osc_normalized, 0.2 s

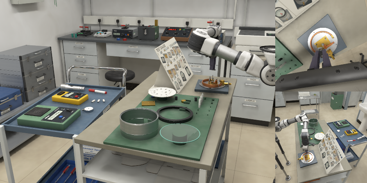R 548 -396 133, 0 1 -100, -33 -94 -1, 11. Base. Camera 341 1399 632, 34 -87 -35, -93 -36 -2

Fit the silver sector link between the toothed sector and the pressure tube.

[-0.057, -0.225, -0.102, 0.005, -0.004, -0.029, 1.00, 0.000, 0.000, 0.000]
